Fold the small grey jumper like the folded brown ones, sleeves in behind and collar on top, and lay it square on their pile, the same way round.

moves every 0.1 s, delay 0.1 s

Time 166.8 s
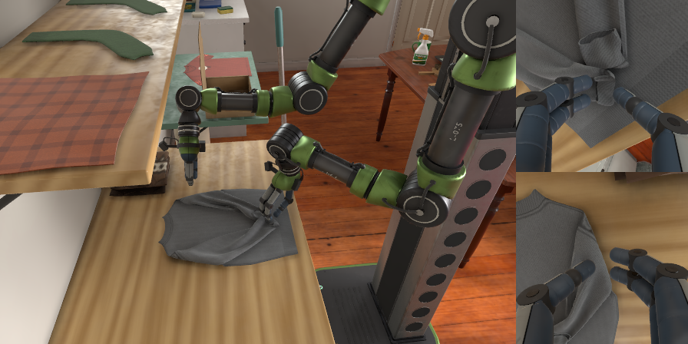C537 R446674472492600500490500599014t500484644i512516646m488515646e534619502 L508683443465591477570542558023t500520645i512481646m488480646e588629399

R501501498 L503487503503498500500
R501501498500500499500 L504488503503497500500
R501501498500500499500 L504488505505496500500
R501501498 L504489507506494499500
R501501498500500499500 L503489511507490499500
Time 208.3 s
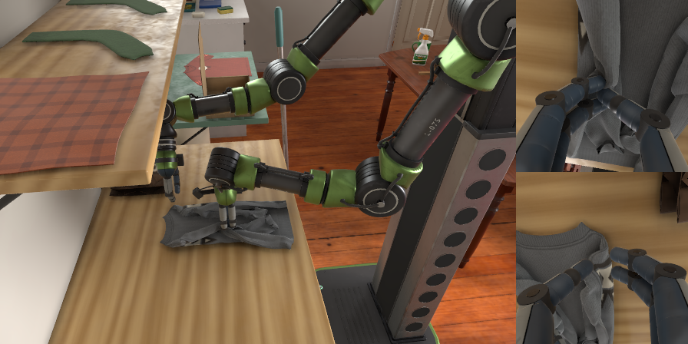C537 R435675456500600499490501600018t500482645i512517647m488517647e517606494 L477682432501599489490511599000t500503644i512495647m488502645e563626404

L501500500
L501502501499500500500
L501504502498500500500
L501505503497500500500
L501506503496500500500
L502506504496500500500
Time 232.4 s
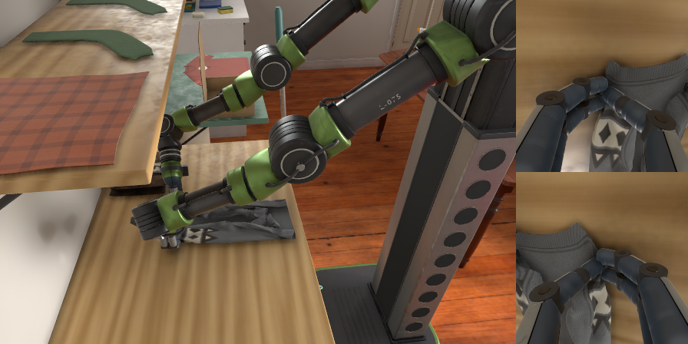C537 R436689456502598478482522596000t500492645i512503646m488505647e507597497 L439689423497597522497478597000t500509645i512497646m488497646e517596396

R504485501499500508500 L505486500499500508500
R506482501499500510500 L507482500499500509500
R506482501499500510500 L507481501499500510500
R507483501499500511500 L507482501499500511500
R506483501499500512500 L507482501499500512500
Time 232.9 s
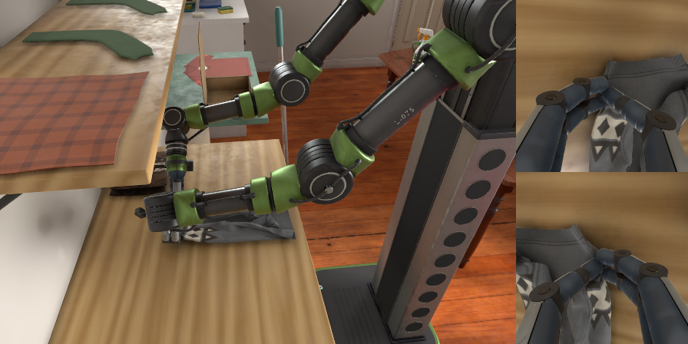C537 R437683456490597477479521596000t500492645i512503646m488505647e521610499 L440683423485597521499479598000t500509645i512498646m488497646e531609397

R507483501499500512500 L507482500499500512500t500470481
R507482501498500513500 L508482500499500513500
R508482501498500513500 L508482500499500514500
R509482501498500515500 L509482501498500515500
R510482501498500515500 L509482501498500516500
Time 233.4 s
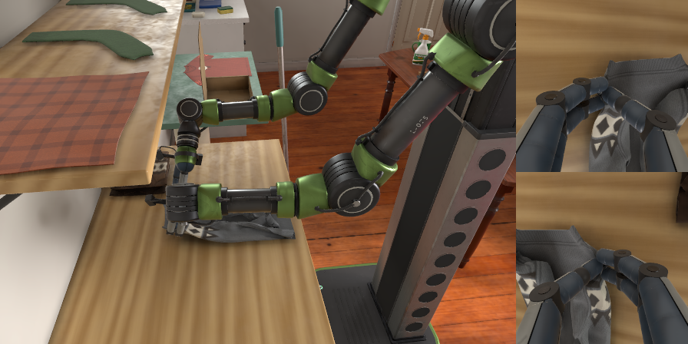C537 R440675457473593475475518595000t500492645i512503646m488505647e535619501 L443676423467593520503480598000t500509645i512498646m488497646e545619397

R512482502498500517500 L511482501498500516500
R513482502498500518500 L513482501499500518500
R516482502498500519500 L517481502498500519500
R518481502498500520500 L519481502498500520500
R521481503498500521500 L521481502498500521500
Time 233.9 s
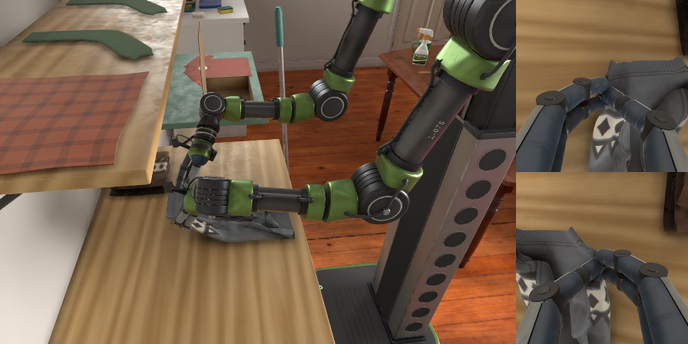C537 R444668457450582473471514595000t500492645i512503646m488505647e551625504 L447668423445582517508485599000t500509645i512498645m488497646e561625398

R523482503498500521500 L522483502498501521500
R523485503498500521500 L523485502498500521500
R523486502498500521500 L524486502498500521500
R524488503498500521500 L525488502498500521500
R526489503497500521500i500478487 L525489503498500521500
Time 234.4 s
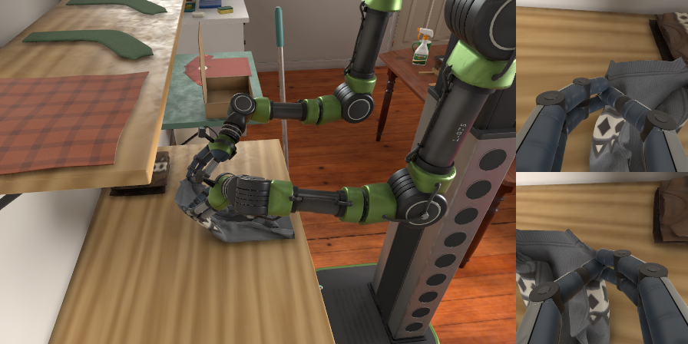C537 R453660458428563471468507594000t500492645i512502646m488505647e570629507 L456660424423562515512491599000t500509645i512498645m488497646e581629399

R527491503497500521500 L526491503498500521500
R528491503498500522500 L528491503498500522500
R529492503498500521500 L529492503498500521500
R529493503498500520500 L530494503498500520500
R529496503498500518500 L529495503498500518500
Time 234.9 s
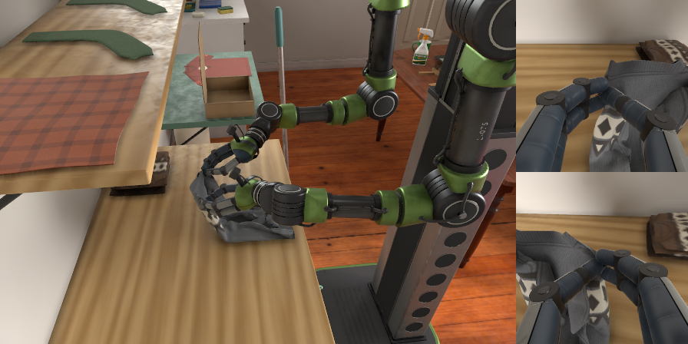C537 R464656459412537469466500594000t500492645i512502646m488505647e589629511 L467656425408536513513498599000t500509645i512498645m488497646e600629398

R529497503498500516500 L529497502498500516500
R529500503499500514500 L528499502499500514500
R527501503499500512500 L527501502499500512500
R519502503 L519502502
R510501502499500504500 L510501501
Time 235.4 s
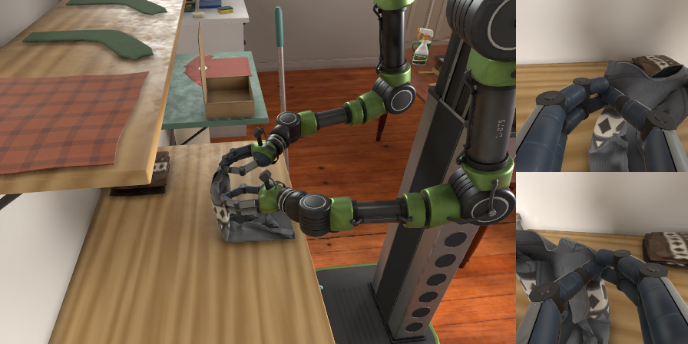C537 R475655461407517468467495594000t500492645i512502645m488505647e603626515 L479655426402516513513503599000t500509645i512498645m488497646e614626397

L503500501500500502500
R500500500 L500500500500500501500
hold
hold
hold
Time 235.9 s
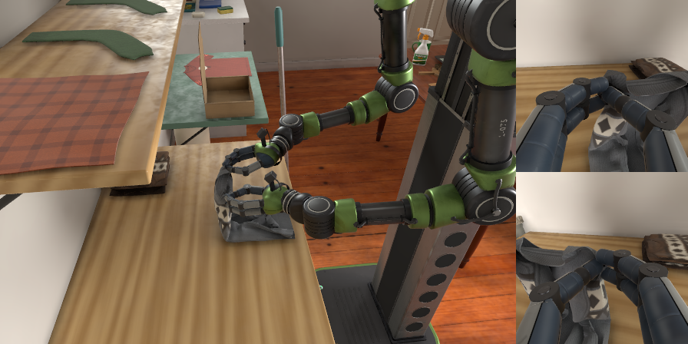C537 R477655461406515468467495594000t500492645i512502645m488505647e605625515 L480655426402514513513503599000t500508645i512498645m488497646e616625397

hold
R500500499 L500500501
L499501501
hold
R500500500
hold
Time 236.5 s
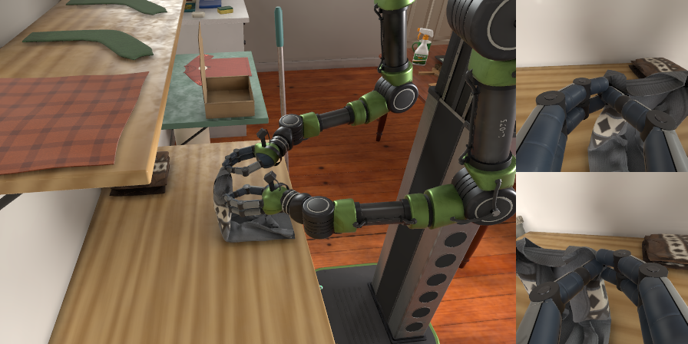C537 R477655461406515468467495594000t500492645i512502645m488505647e604625515 L479655427402514513513503599000t500508645i512498645m488497646e615626397

hold
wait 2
R509502502500500503500 L509501500500500503500
R517504503499500506500 L518503501500500506500
R525508504499500508500 L525506501499500508500
R527509504499500508500 L527507502499500508500
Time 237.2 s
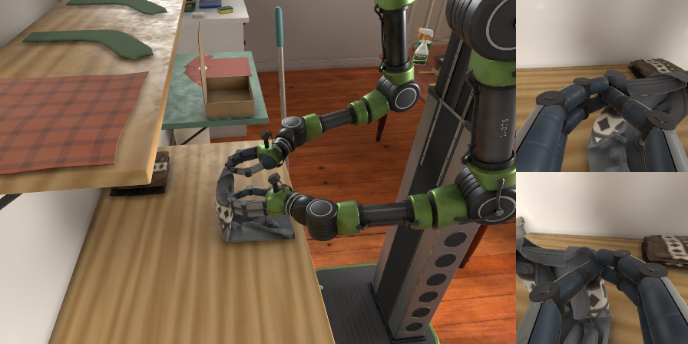C537 R479656461406511468467494594000t500492645i512502645m488505647e606625516 L483656427401510513513504599000t500508645i512498645m488497646e617625397

R526510504499500506500 L525509501499500506500
R524510504500500504500 L524510501500500504500
R521510503500500503500 L522511501
R520512503 L521512501
R520513503 L520513501
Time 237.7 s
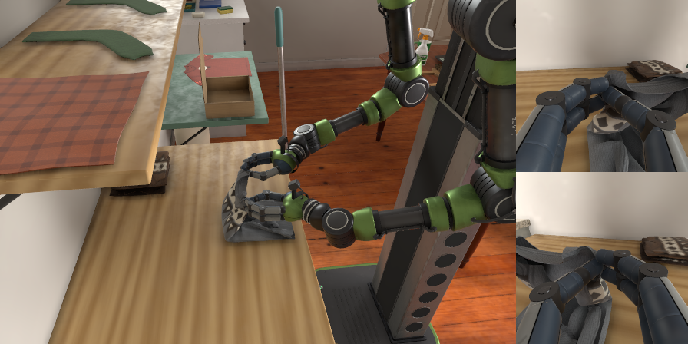C537 R490660463405504468468492594000t500492645i512502645m488505647e613622518 L493660427401503513513506599000t500508645i512498645m488497646e624623395

R520514503 L519514501
R519515503 L518515501
R517515502 L517515502
R515515502 L515515501
R513515502 L513514501
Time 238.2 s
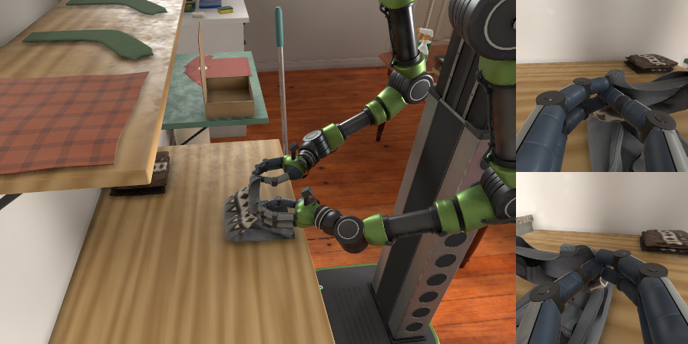C537 R498666464405503468468492594000t500492645i512502645m488505647e616620520 L501666428401503513513506599000t500508645i512498645m488497646e628621394

R511513501 L511514501
R509512501 L510512501
R508511501500500499500 L509511501
R507511501 L507510501500500499500
R507510500 L506510501
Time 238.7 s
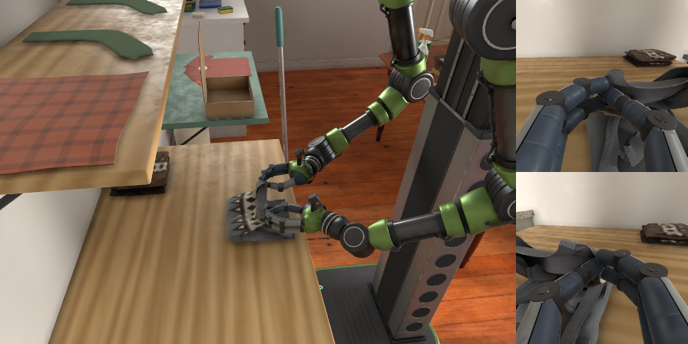C537 R502672465405504468468492594000t500492645i512502645m488505647e617620522 L505672428401503513513506599000t500508645i512498645m488497646e629620392

R506509500500500499500 L506509501
R505508501500500498500 L505509501500500498500
R504508501 L505508501
R504507500500500498500 L504508500500500498500
R504507500500500498500 L504507500500500498500
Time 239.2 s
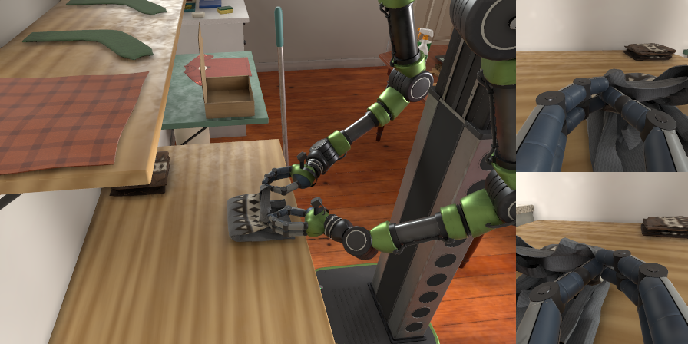C537 R504676465405506468468492594000t500492645i512502645m488505647e617620522 L508676429401505513513505599000t500508645i512498645m488497646e628620391

R503507500500500498500 L502506500500500498500
R502506501500500498500 L501506500500500498500
R501504500 L501504500
hold
hold
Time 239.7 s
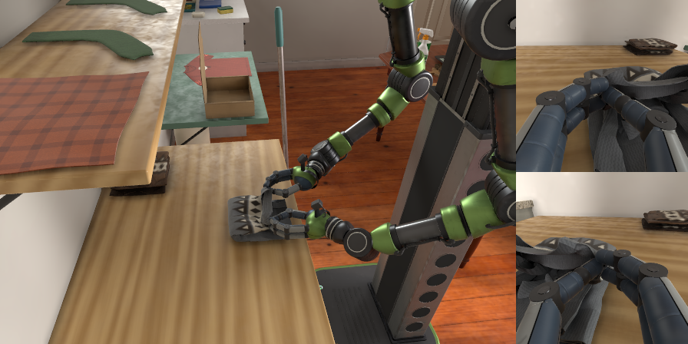C537 R505678465406508468468493594000t500492645i512502645m488505647e616620523 L508678429401508513513505599000t500508645i512498645m488497646e628620391

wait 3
R499500500 L499500500
hold
R499500501
hold
hold
R500500500
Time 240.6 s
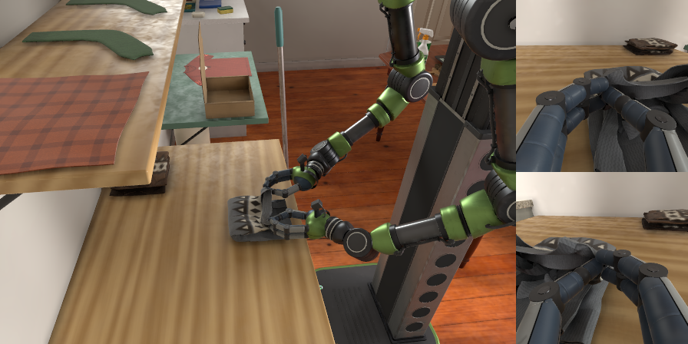C537 R505678465406508468468493594000t500492645i512502645m488505647e616620522 L508678429401508513513505599000t500508645i512498645m488497646e628621391

hold
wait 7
R501501500500500502500t500526484i500483490m500480488 L501502500500500502500t500474485i500516491m500518490
R502503500500500505500t500509493i500498496m500495495 L502503500500500505500t500491493i500501497m500502496
R502504501499500506500t500490499i500515500m500512499 L502504499500500506500t500509499i500485501m500486500
R502504501499500507500t500484501i500518502m500516500 L502503499500500507500t500515501i500482502m500481501
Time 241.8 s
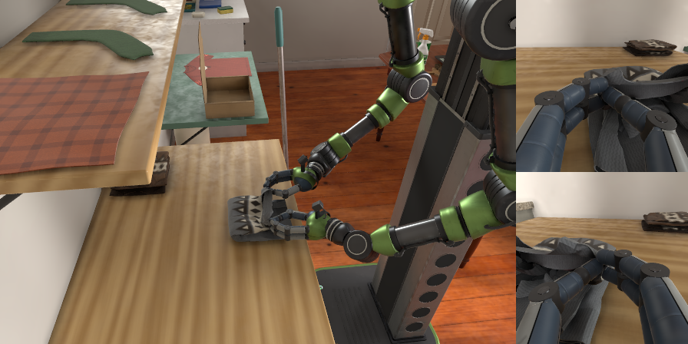C537 R505679465405505468468492594000t500492644i512504645m488506646e616620522 L509679429401505513513505599000t500508644i512497644m488496645e627621391

R503503502500500506500t500482502i500520503m500518501 L502502499499500506500t500517502i500479502m500480502
R503502502500500505500t500489502i500512502m500512501 L503502499499500505500t500511502i500488501m500488501
R503501503500500504500t500496500i500505500m500504500 L504501498499500504500t500503500i500495500m500496500
R503501503t500501500i500500499 L504501497500500503500
R503501504500500502500t500501500i500499500 L504501497500500503500t500499500i500501500m500501500
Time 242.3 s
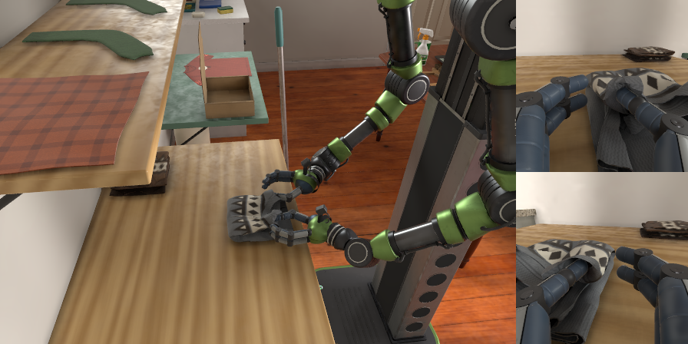C537 R507680466405497468468490594030t500476646i512523647m488523647e614621521 L510680428401497513512507599030t500524645i512477646m488477646e625622392

R504501505499500502500m500499500 L504501496
R504500505 L505501496
R505500505 L506500496
R506500505 L508500496
R508499506 L509499496
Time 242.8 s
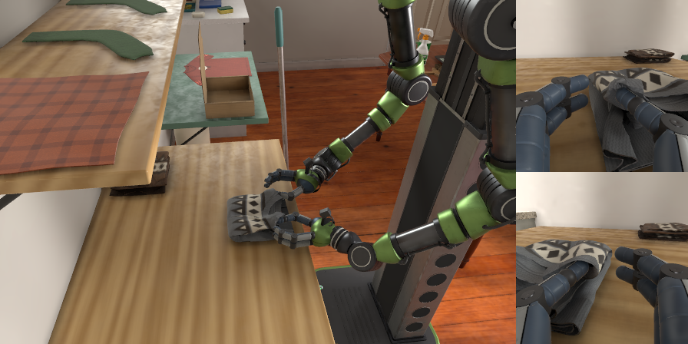C537 R508680468405495468469491595028t500477646i512522647m488522646e615621519 L512680426401495513512508599028t500523645i512478646m488478646e626622394

R510498506501500499500 L511498496500500499500
R512498506501500497500 L513497497500500498500
R513497506501500496500 L514497497500500496500
R514496506500500496500 L515496497500500496500
R514495506500500496500 L514495497501500495500
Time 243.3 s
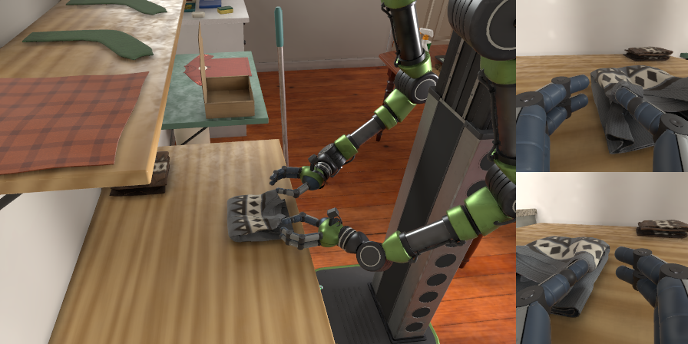C537 R513679470405499468468491594028t500477646i512522647m488522646e620619518 L517679425401498513513507599028t500523645i512478646m488478646e631619395

R513495506500500495500 L514495497501500495500
R511495505501500494500 L512494497501500494500
R510493505501500493500 L511494497500500494500
R509491505501500493500 L510491498501500493500
R510489505501500491500 L510489498501500491500
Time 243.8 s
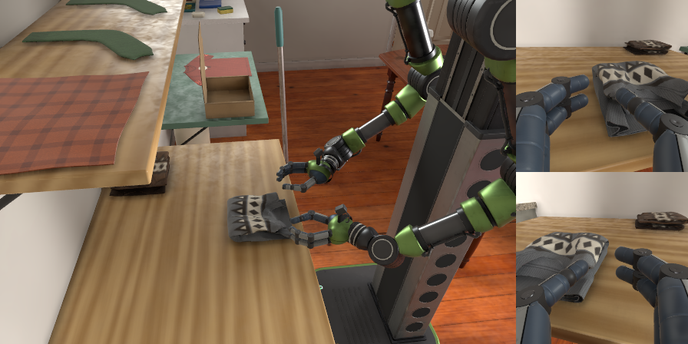C537 R518677472405507468468493594028t500477646i512522647m488522646e628615515 L523677424401506513513505599028t500523645i512478646m488478646e639615397

R509487504501500490500 L510487498501500489500
R509486504501500488500 L509486497501500488500
R508484504501500487500 L508484498501500487500
R507484504501500487500 L507484498501500487500
R504488502501500491500 L505489499501500491500
